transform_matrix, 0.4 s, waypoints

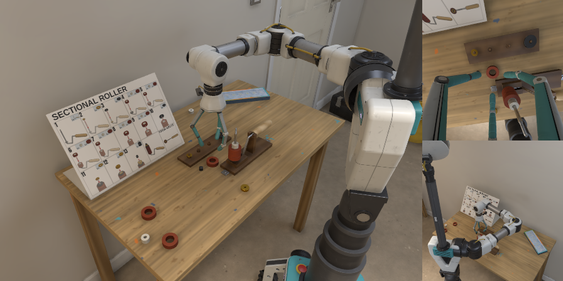R 490 -137 878, -1 0 -100, -92 -40 1, 62, tips 0 -38 199, 32 19 199, -32 18 199. Base. Camera 240 731 1555, 23 -77 -59, -96 -29 1
matrix: 0.403 -0.915 -0.007 0.490 -0.915 -0.403 0.003 -0.137 -0.005 0.005 -1.000 0.878; gripper: 0.062; thumb: 0.000 -0.038 0.199; index: 0.032 0.019 0.199; middle: -0.032 0.018 0.199
base: 0.000 0.000 0.000

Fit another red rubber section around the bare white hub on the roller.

matrix: 0.321 -0.947 0.005 0.490 -0.947 -0.321 0.002 -0.138 -0.001 -0.005 -1.000 0.794
